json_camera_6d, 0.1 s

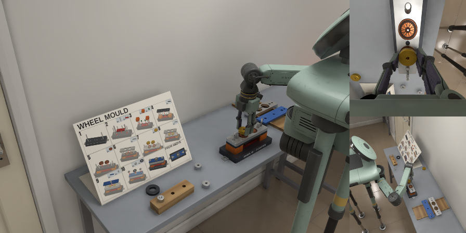R 291 47 1403, 0 86 51, 63 40 -67, 42. Base. Camera 865, 0 -86 -50
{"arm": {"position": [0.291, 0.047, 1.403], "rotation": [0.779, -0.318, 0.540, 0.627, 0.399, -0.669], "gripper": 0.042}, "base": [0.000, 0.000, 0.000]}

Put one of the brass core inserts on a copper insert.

{"arm": {"position": [0.291, 0.051, 1.405], "rotation": [0.779, -0.318, 0.540, 0.627, 0.399, -0.669], "gripper": 0.034}, "base": [0.000, 0.000, 0.000]}
